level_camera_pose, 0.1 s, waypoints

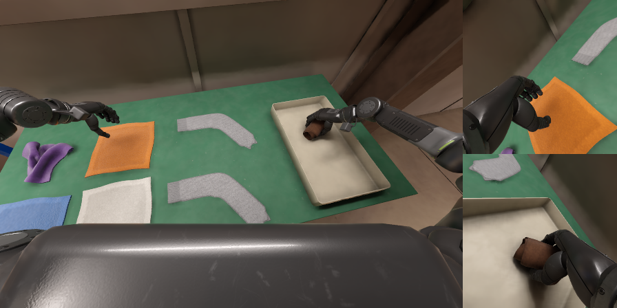R 379 564 437, -1 100 0, -66 0 75, 42, tips 15 18 124, 21 75 125, 4 75 125, -13 76 122, -28 78 109. L -439 444 355, 0 100 0, -10 0 -99, 50, tips 15 -14 124, 21 -79 125, 4 -79 125, -13 -80 122, -28 -82 109. Base. Head 0 60. Camera 1407, 0 88 48, 100 0 0
R595641359499600500434500575042t500500500i500500500m500500500r500500500l500500500 L390611339500600500490500401050t500500500i500500500m500500500r500500500l500500500 B500500500 E500500

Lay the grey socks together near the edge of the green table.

R595641359500600500434501575055t500494500i500507500m500507500r500507500l500506500 Lm500499500 B500501500 E501499
